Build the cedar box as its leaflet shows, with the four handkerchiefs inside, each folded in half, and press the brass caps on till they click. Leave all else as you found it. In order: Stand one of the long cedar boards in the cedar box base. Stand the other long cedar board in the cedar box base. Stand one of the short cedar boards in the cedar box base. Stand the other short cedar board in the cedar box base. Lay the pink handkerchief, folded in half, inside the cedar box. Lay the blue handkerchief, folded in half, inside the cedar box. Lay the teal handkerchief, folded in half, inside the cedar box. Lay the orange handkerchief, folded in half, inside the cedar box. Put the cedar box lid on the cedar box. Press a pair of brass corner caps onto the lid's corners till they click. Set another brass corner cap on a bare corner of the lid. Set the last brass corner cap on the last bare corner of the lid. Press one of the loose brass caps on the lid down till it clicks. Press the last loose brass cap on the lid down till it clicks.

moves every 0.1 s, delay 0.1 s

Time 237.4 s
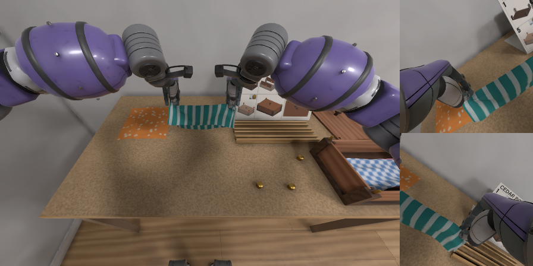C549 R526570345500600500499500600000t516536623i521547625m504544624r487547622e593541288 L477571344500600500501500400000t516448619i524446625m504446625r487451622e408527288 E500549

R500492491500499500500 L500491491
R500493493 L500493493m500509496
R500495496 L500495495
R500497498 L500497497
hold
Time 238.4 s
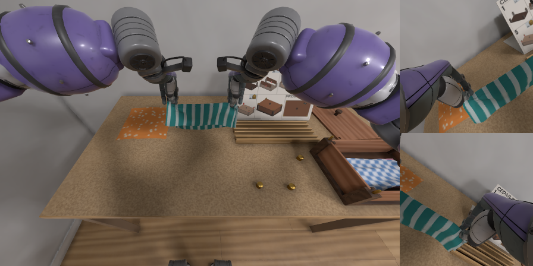C549 R526567342500600500498500600000t516536623i521547625m504544624r487547622e594540288 L477567341500600500501500400000t516448619i524446625m503448625r487452622e407525287 E500549

hold
hold
hold
hold
hold
hold
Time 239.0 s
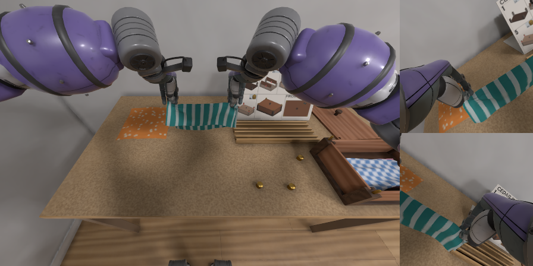C549 R526567342500600500498500600000t516536623i521547625m504544624r487547622e594540288 L477567341500600500501500400000t516448619i524446625m503448625r487452622e407525287 E500549

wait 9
B500499500
B499497500
B499495500
L501500500 B498492500
B498490500
B498488500
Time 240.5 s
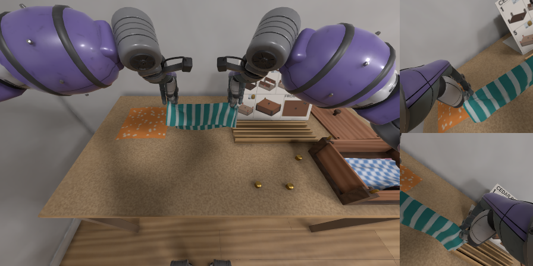C549 R526567342500600500498500600000t516536623i521547625m504544624r487547622e595540288 L477567341500600500501500400000t516448619i524446625m503448625r487452622e408525287 E500549

B497486500
B496485500
B496483501
B496481501
B496478500
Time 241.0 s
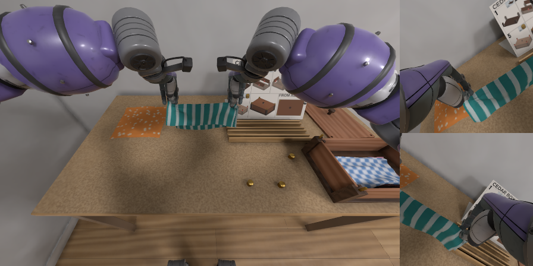C549 R526567342500600500498500600000t516536623i521547625m504544624r487547622e594540288 L477567341500600500501500400000t516448619i524446625m503448625r487452622e407525288 E500549

B495476500
B495475500
B494474501
B494472500
B494470500
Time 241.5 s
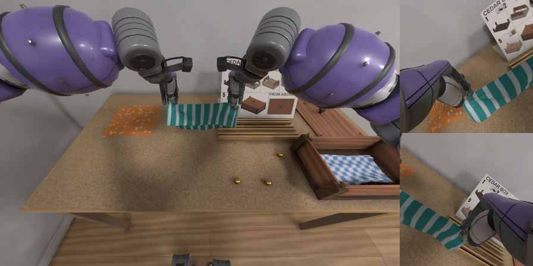C549 R526567342500600500498500600000t516536623i521547625m504544624r487547622e596540287 L477567341500600500501500400000t516448619i524446625m503448625r487452622e409525287 E500549

B494469500
B493467501
B492466501
B492465501
B492463500
